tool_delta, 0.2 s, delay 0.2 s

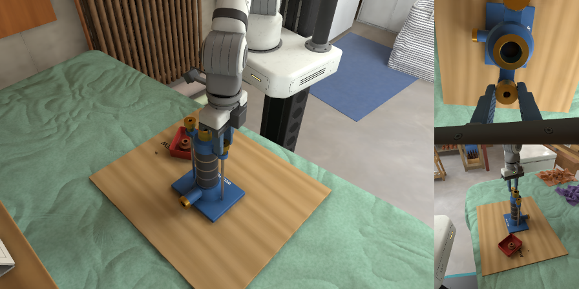R 14 507 505, 0 100 0, 56 0 83, 28. Camera 1538, 0 71 70, 100 0 0

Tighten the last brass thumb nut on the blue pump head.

R500500500500500500544
